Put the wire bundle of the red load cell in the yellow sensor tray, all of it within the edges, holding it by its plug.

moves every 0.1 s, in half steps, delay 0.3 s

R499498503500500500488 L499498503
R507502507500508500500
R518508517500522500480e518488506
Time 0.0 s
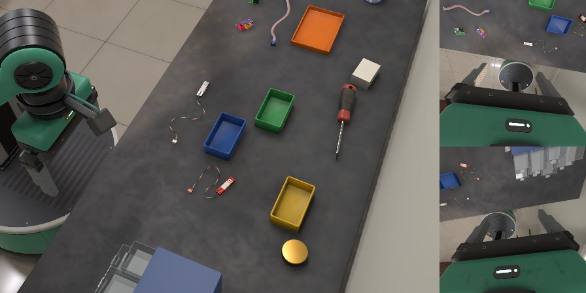C555 R443651355501600500460501408110e358630333 L488652471500600500459500409110e479636555

R534518529500534500500e527474509
R548528536500542500488e540470515 L497500502
R558542542500546500500
R564552547499548498488
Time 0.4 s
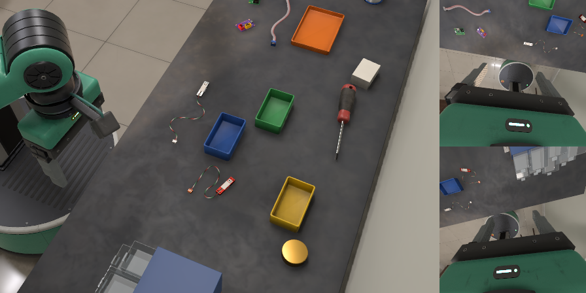C555 R445653357501600501450501413086e359629334 L488652471500600500459500409110e479636555

R564560547499548498500
R560566548499548498488 L498498501
R557570543500548500500
R553574540500546500488
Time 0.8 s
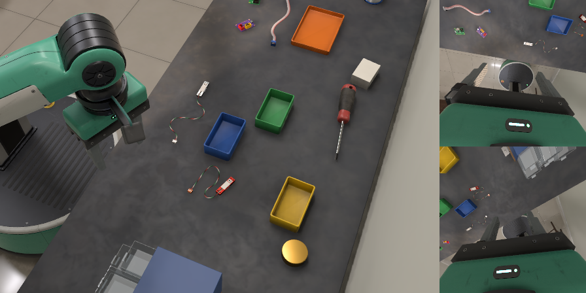C555 R458663366501600500424501435062e369627337 L488652471500600500460500409110e480637555

R548580536499546498500
R544584534499548498488
R537586529499548498500
R532590525499546498500
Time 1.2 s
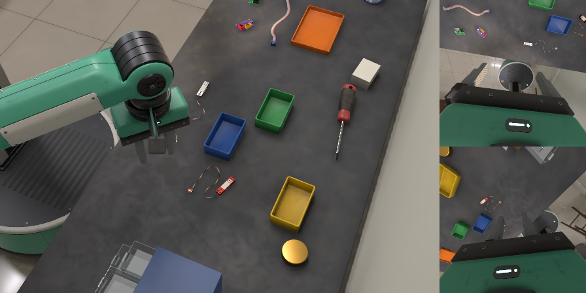C555 R470678375500600500406500465038e381633343 L488652471500600500459500409110e480637555

R524588520500546500500
R516580514500548500500
R507564507499544498500
R502546503499536498500
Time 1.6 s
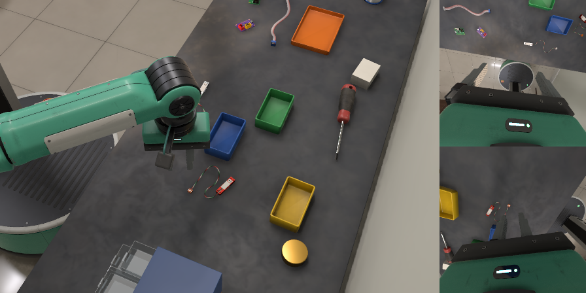C555 R479697380500600500400500499026e389641349 L488652471500600500460500409110e480637555

R499526503499524498500
hold
R498500501
hold
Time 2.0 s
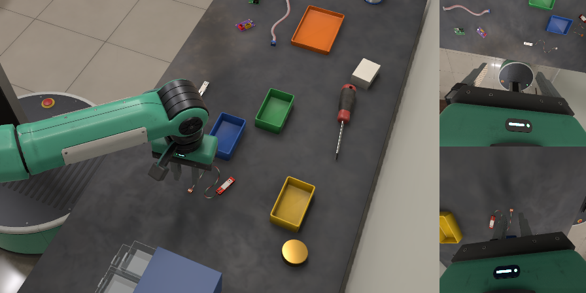C555 R480710382500600500404500528026e392649352 L488652471500600500459500409110e480637555

hold
hold
hold
R496496500
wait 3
R502522503500512500500
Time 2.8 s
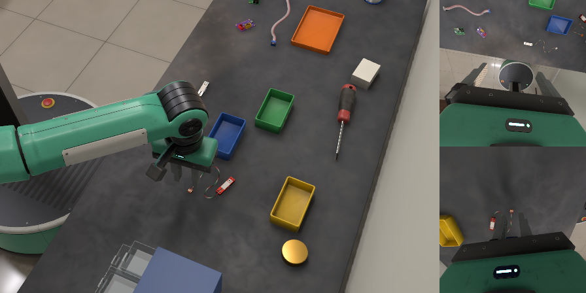C555 R480711382500600500405500531026e391649352 L488652471500600500460500409110e480637555

R503544505500526500500
R502550503500530500500
R500540500500528500500
R497526499500524500500
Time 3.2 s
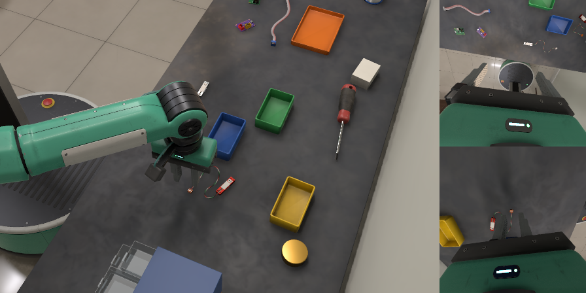C555 R481712382500600500406500533026e392650352 L488652471500600500459500409110e480637555

R496514500499518498500
R498504501499510498500
hold
hold
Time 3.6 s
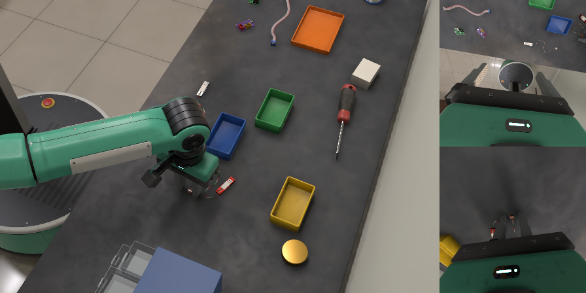C555 R481721382499600500415499552026e392655354 L488652471500600500459500409110e480637555

R498498501500500500474
hold
hold
hold
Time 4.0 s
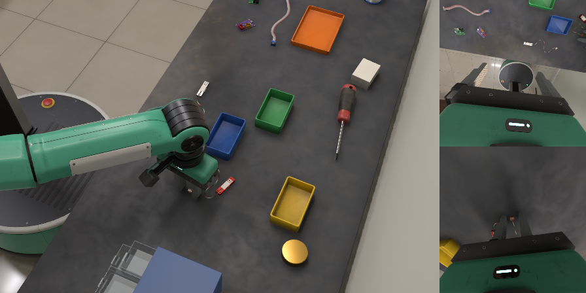C555 R481722382500600500417500556026e392655354 L488652471500600500459500409110e480637555

R498494501
R504480502499498498500
R509458504498494497500
R515428505497488495500
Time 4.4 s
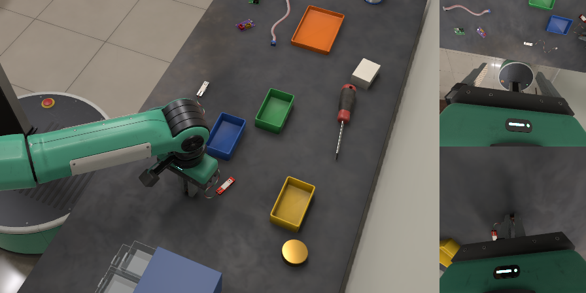C555 R481722382500600500417500556009e392655354 L488652471500600500459500409110e480637555

R519406507494484494500
R524396509493482493500
R529396508493482493500
R530398507493482493500
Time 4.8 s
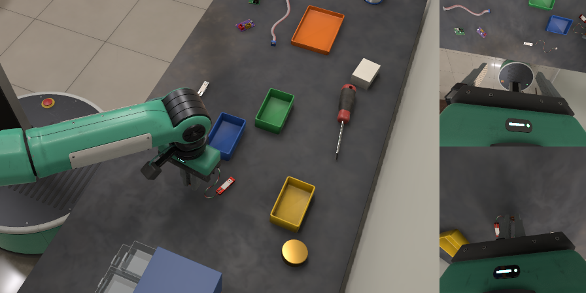C555 R483714383502600498415503552009e393651354 L488652471500600500460500409110e480637555

R533396508492482491500
R535396507492482491500
R536398509492482491500
R535406507492482491500
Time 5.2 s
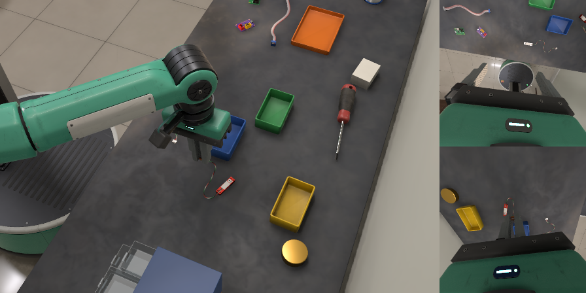C555 R489692384508599494409510540009e396641355 L488652471500600500459500409110e480637555

R535418507492482491500
R535430504493482493500
R537442503493482493500
R540448501492482491500
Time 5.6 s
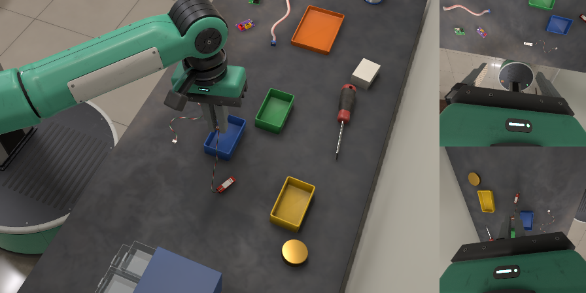C555 R497671386516598490405518526009e401630359 L488652471500600500459500409110e480637555

R544450499492482491500
R548454494492480491500
R555460490492480491500
R563472487492482491500
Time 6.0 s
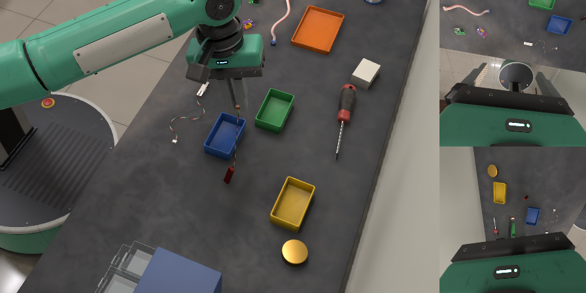C555 R505658386523597487404524513009e405623364 L488652471500600500459500409110e480637555

R568482484492482491500
R567490483492482491500
R562494483492482491500
R553496487493482488500
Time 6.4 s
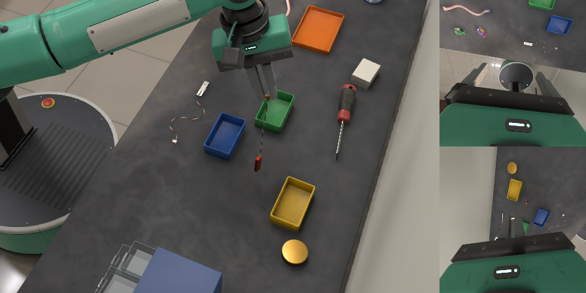C555 R517650385530594486405530497009e411619373 L488652471500600500459500409110e480637555

R542498488493482488500
R529500489492482491500
R517500494493482493500
R508498498
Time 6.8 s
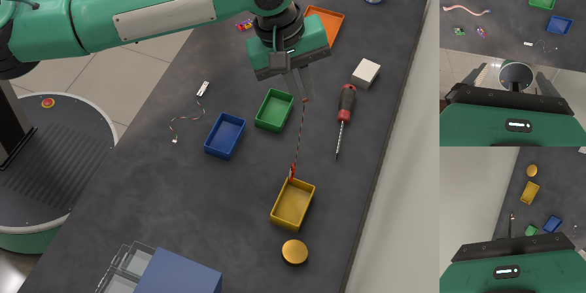C555 R531649381538591486408536483009e418618385 L488652471500600500459500409110e480637555

R500498500498496497500
hold
R493498500
hold
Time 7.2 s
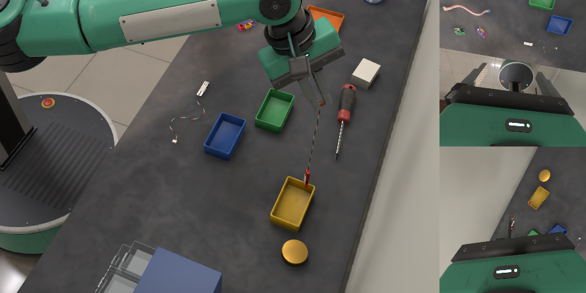C555 R537649380544589486413539471009e420619389 L488652471500600500459500409110e480637555

hold
hold
hold
hold
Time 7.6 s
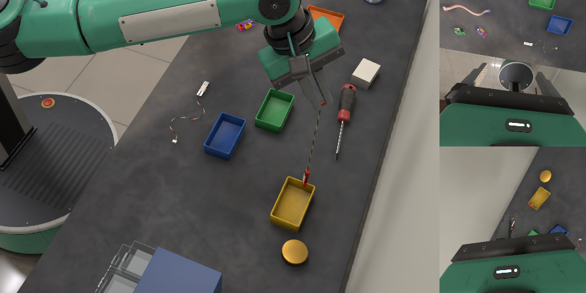C555 R537649380545588486413540470009e420619388 L488652471500600500459500409110e480637555

R491498501
hold
hold
hold
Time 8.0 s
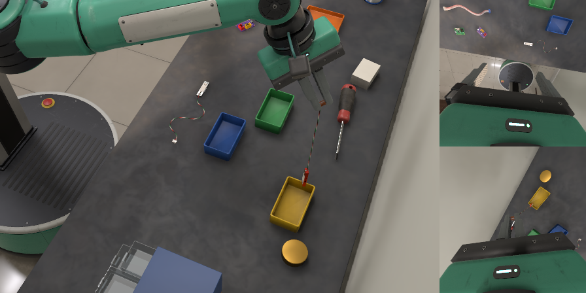C555 R537649380545588486413540470009e420619388 L488652471500600500460500409110e480637555

hold
R496498500
hold
hold
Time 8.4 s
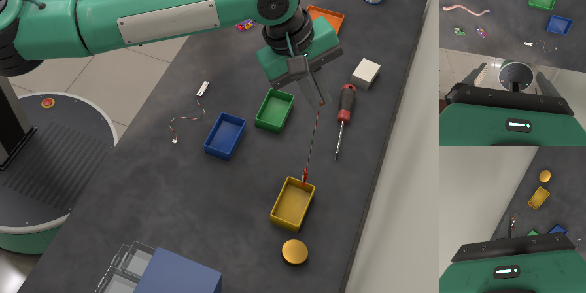C555 R536649380545588486413540470009e419619387 L488652471500600500459500409110e480637555

hold
R497512499493486500500
R499528498484472500500
R496538493480466498500
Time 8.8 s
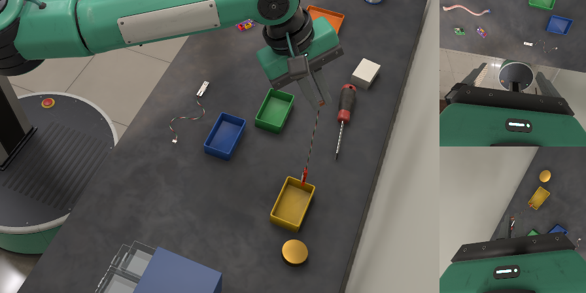C555 R536649380545588486413540471009e419619387 L488652471500600500459500409110e480637555

R490540487480466498500
R477536462480466498500
R468528440481464500500
R457524418481464500500
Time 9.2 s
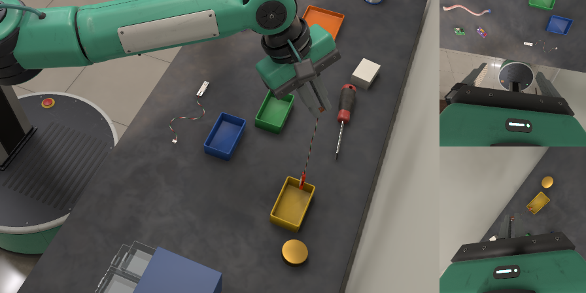C555 R537654380547587485419536453009e418622383 L488652471500600500459500409110e480637555

R454522413481466500500
R458520423481466500500
R470516443481468500500
R482514467487478498500
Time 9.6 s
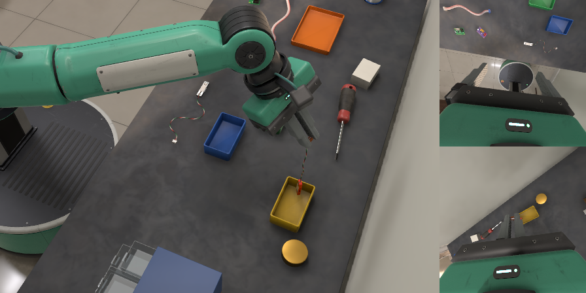C555 R531661368552584485435528429009e410627369 L488652471500600500459500409110e480637555

R490514487
R501516509498498501500
R507518524
R517520543
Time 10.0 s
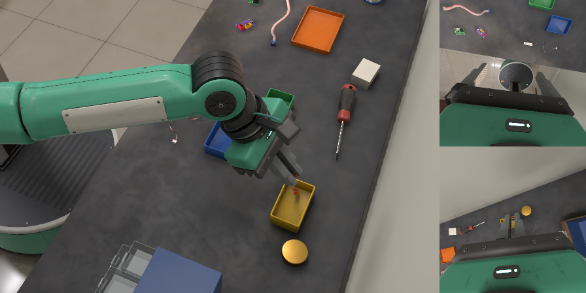C555 R525665355556582486452518414009e401630359 L488652471500600500460500409110e480637555

R526522557
R529524567
R532526572
R533532573499500498500
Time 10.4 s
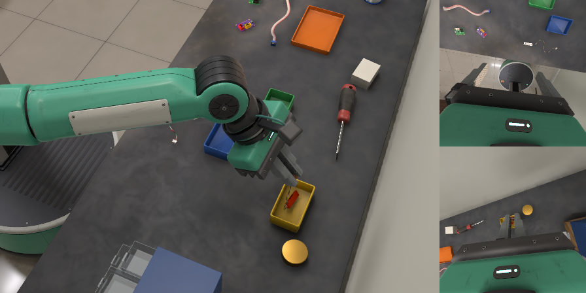C555 R527670359555582486453517414009e403632361 L488652471500600500459500409110e480637555

R533538573
R530546568
R527548563
R521550553
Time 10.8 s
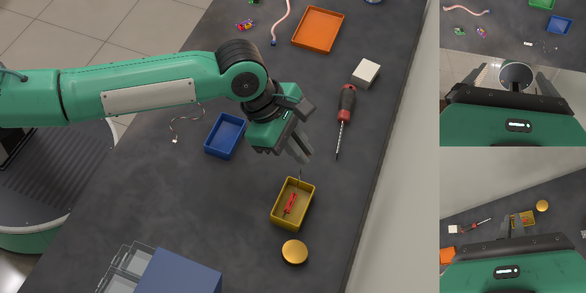C555 R534676374555582486453517414009e410634370 L488652471500600500459500409110e480637555

R515546540
R507534524
R502524511
R497510502
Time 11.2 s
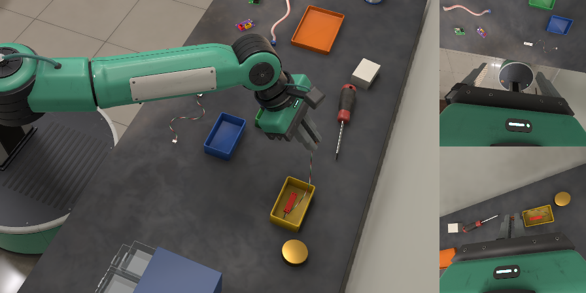C555 R541687387555582486453517414009e417639381 L488652471500600500459500409110e480637555

R496502500
hold
hold
hold
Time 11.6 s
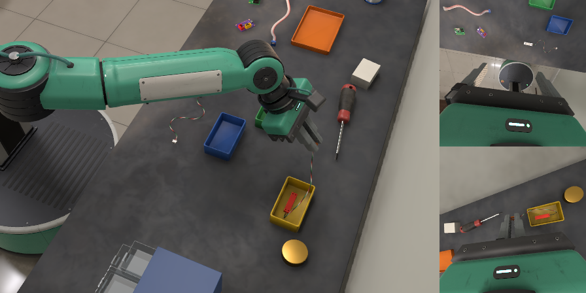C555 R542693390556582486453517414009e419642384 L488652471500600500459500409110e480637555

hold
R497496499
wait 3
R489502502499498503500
R482506504499496505500
R478514502499496505500
R477520497500496507500
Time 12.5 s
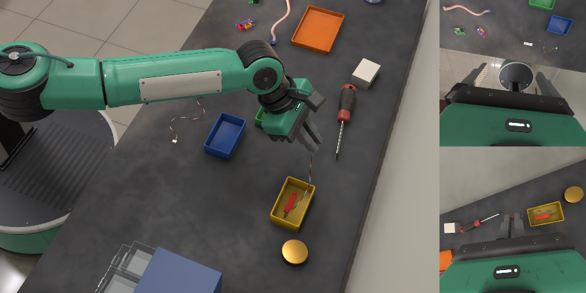C555 R542693390556582486453517414009e419642384 L488652471500600500459500409110e480637555

R479526492498496508500
R480526486498494508500
R477524481497494507500
R473520475499496505500
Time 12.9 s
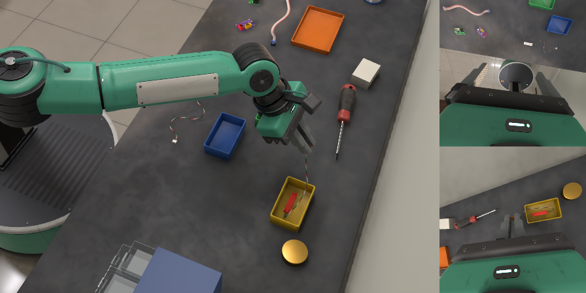C555 R539696390553584487454515412009e418643382 L488652471500600500459500409110e480637555

R469518468499496505500
R467518462500496507500
R473520456498496508500
R482524455498496508500
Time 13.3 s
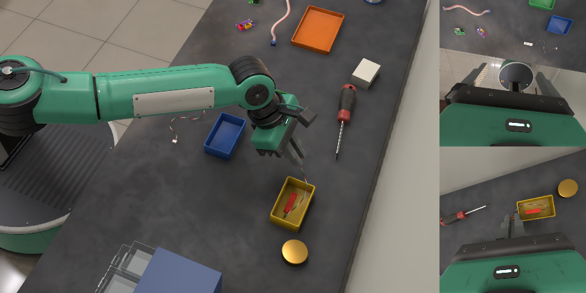C555 R535701386549586487457511410009e415645379 L488652471500600500459500409110e480637555

R491526459497496507500
R498528462499496505500
R500528469
R500528477498500501500
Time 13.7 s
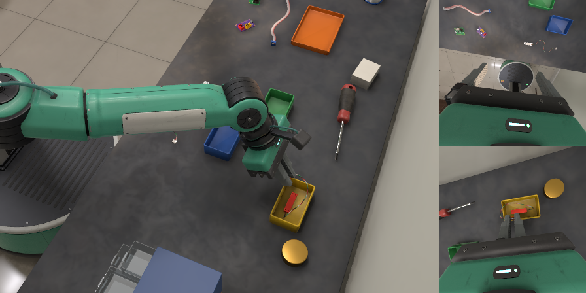C555 R530706377544589487459507409009e413647375 L488652471500600500459500409110e480637555

R498526489
R496524498
R496516500
R496510500
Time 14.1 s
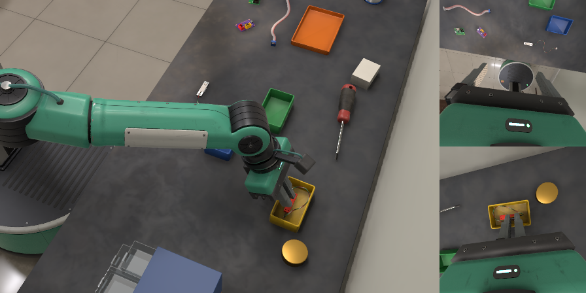C555 R530713370542590487461505408009e414650378 L488652471500600500460500409110e480637555

hold
hold
hold
hold
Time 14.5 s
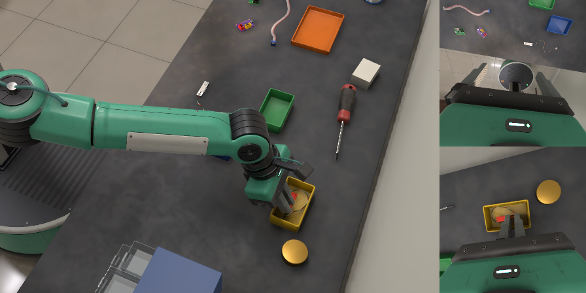C555 R531717370542590487461505408009e415652379 L488652471500600500459500409110e480637555

R496498500500500500510
R496498500500500500508
hold
hold
R497494502
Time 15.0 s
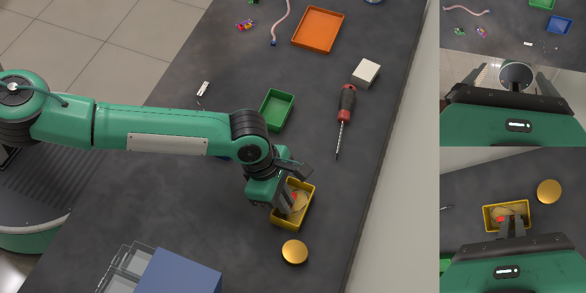C555 R531717370542590487461505408019e415652379 L488652471500600500459500409110e480637555

R497484502
R497472499
R496454498
R496436500500500500513
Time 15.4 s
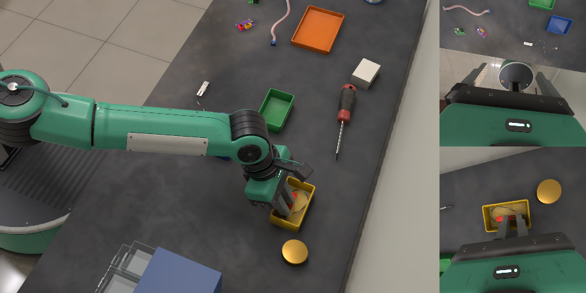C555 R530717370542590487461505408017e415652379 L488652471500600500460500409110e480637555

R497418502
R497410502500500500526
R497408499
R497416499502500499529
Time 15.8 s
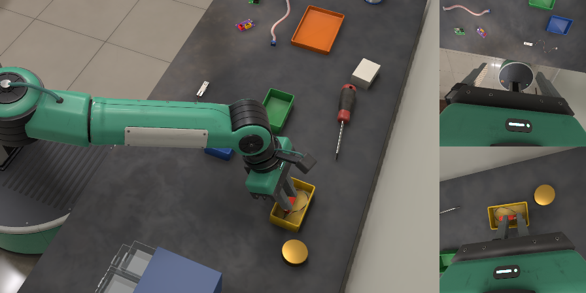C555 R531709370542590487461505408029e414648377 L488652471500600500459500409110e480637555

R497434499
R496456500
R497478502
R497492502
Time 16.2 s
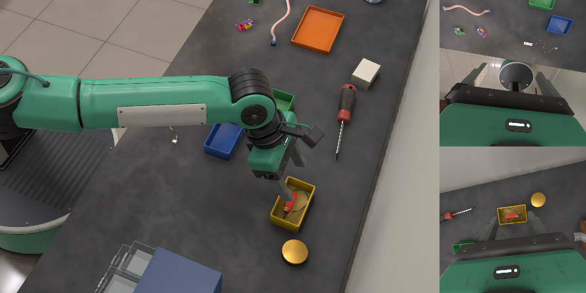C555 R531690370542590487461505408076e413638374 L488652471500600500459500409110e480637555

hold
hold
hold
hold
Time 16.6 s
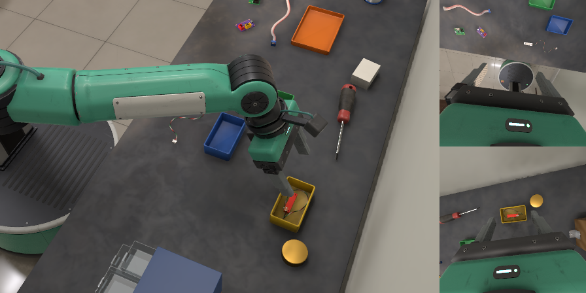C555 R530685370542590487461506408080e413636374 L488652471500600500460500409110e480637555

hold
hold
hold
hold
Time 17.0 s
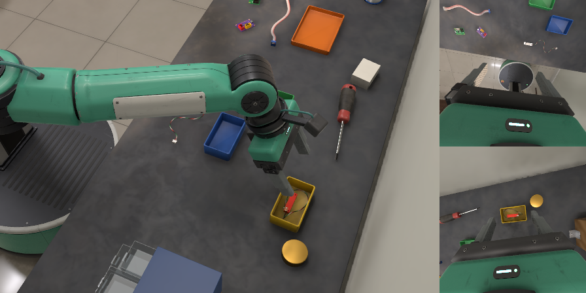C555 R530685370542590487461506408080e413636374 L488652471500600500459500409110e480637555

hold
hold
hold
hold
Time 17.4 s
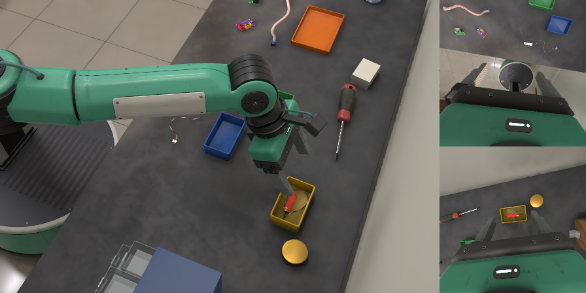C555 R530685370542590487461506408080e413636374 L488652471500600500459500409110e480637555

done
